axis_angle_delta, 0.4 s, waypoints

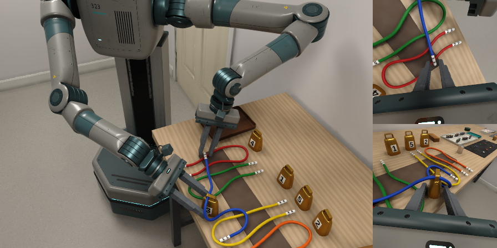R 629 441 21, 18 85 -50, 98 -21 -1, 48. L 425 404 29, 18 -17 -97, 18 -96 21, 22. Camera 1146 491 814, -72 -15 -68, -21 98 0

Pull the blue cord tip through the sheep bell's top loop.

right position: -0.1 -0.8 0.5; rotation: -0.18 0.97 0.14 0.2
left position: 0.0 0.0 1.2; rotation: 0.71 -0.66 0.26 0.1
